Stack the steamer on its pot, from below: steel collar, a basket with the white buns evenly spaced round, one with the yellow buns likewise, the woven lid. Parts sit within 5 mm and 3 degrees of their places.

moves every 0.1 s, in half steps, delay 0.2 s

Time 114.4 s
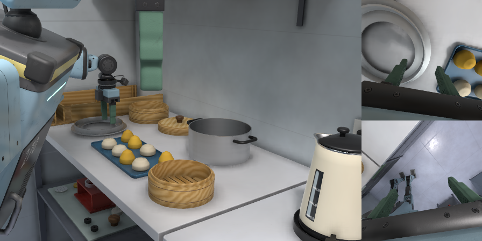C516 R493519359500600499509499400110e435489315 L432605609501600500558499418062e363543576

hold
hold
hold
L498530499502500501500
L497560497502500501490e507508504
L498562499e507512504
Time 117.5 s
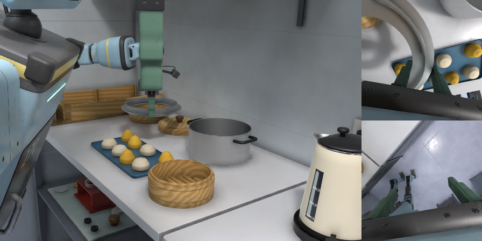C516 R493519359500600499509499400110e435489316 L480588574500600499503499400041e407539589

L585492439502528501500
L585492439501530498500
L584500438501530498500
L583504439501528498500
L581510441501524498500
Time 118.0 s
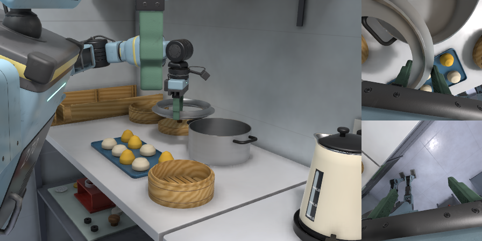C516 R493519359500600499509499400110e435489315 L503586557499600499475499403041e434537584

L577514443501518498500
L564516455501510498500e564500463
L545516467501504498500e548498470
L522510484501502498500
L507502495
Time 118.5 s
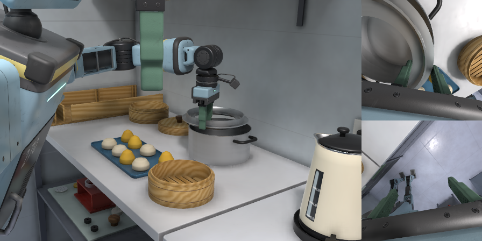C516 R493519359500600499509499400110e435489315 L522590543499600499459499409041e452537576

hold
hold
hold
hold
hold
L499498502
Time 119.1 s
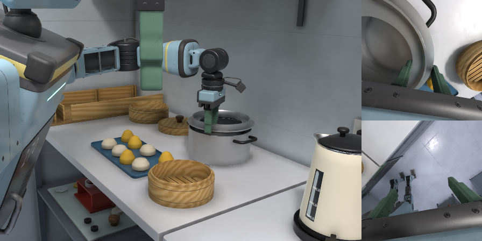C516 R493519359500600499509499400110e435489315 L525591541499600499458499409041e455537574

hold
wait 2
L498500499504500498500
L498504499
L498506499
L499508502
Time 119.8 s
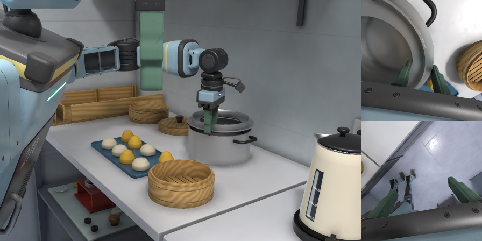C516 R493519359500600499509499400110e435489315 L525591541500600500458500409041e455537574

L500508500
L500508500
L500508500
L500508500
L500508500
